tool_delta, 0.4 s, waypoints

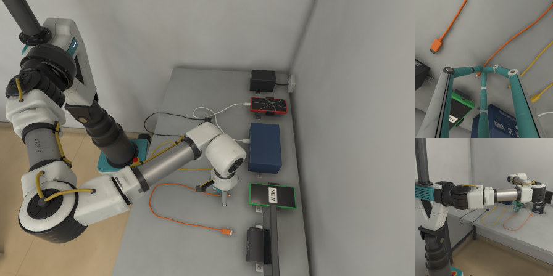R 28 761 247, -1 100 0, -3 0 100, 0, tips 0 -8 198, 1 2 198, -8 4 197. Base. Camera 781, -3 84 53, 100 3 0

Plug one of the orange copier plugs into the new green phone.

R500500501500500500500t500506498i490493496m508496497 B500500500
